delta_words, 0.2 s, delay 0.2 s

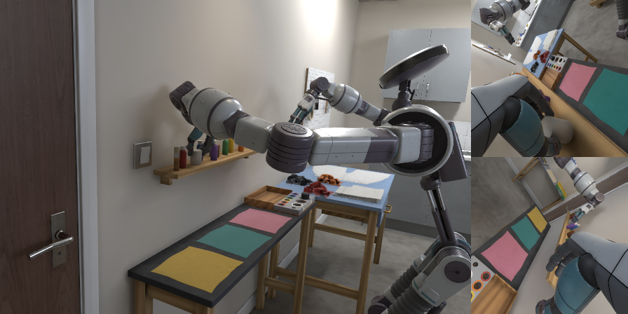R 335 175 1913, -37 91 20, -47 0 -89, 58, tips 21 18 153, 30 97 154, 6 97 154. L -135 253 1372, -28 92 29, -72 0 -70, 38, tips 22 -28 153, 30 -87 154, 5 -87 154. Base. Camera 1437, 1 19 98, 100 -6 0

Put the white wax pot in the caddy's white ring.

R right 0 open 1t500500500i500501500 L right 2 up 7 near 1 close 15t501489498i500508499m500504499 B500500500
